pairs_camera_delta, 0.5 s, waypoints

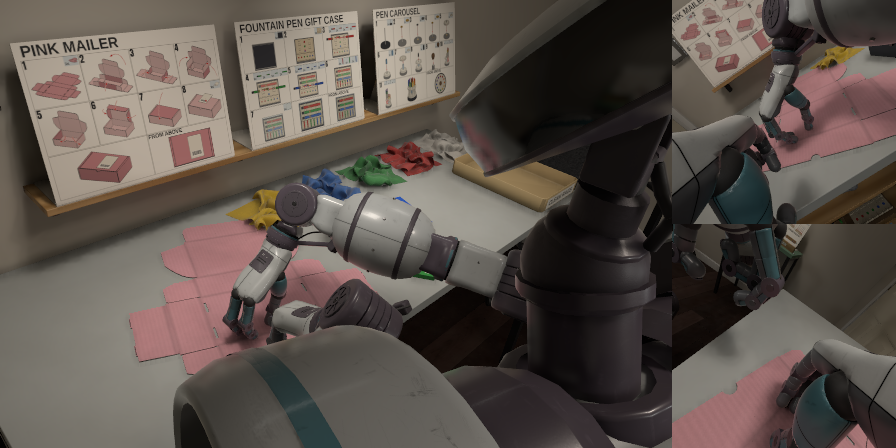R -152 198 1062, -9 83 55, -69 35 -64, 29, tips 19 31 153, 29 78 153, 6 81 154. L -66 234 900, -16 80 58, 68 51 -52, 28, tips 25 -25 133, 25 -92 135, 8 -54 93. Base. Camera 763, 10 -85 -52

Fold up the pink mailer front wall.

R: position x=+0 y=+13 z=-3 rotation rx=-0.4 ry=-1.3 rz=-0.9 grip=-1 thumb thumb_x=+2 thumb_y=+4 thumb_z=+0 index index_x=+0 index_y=+4 index_z=+2 middle middle_x=+0 middle_y=+1 middle_z=+0 | L: position x=+2 y=+5 z=-6 rotation rx=+0.0 ry=-1.9 rz=+0.0 grip=+1 thumb thumb_x=+0 thumb_y=+0 thumb_z=+0 index index_x=+0 index_y=+0 index_z=+0 middle middle_x=+0 middle_y=+0 middle_z=+1 | base forward=+0 left=+0 turn_left=+0.0
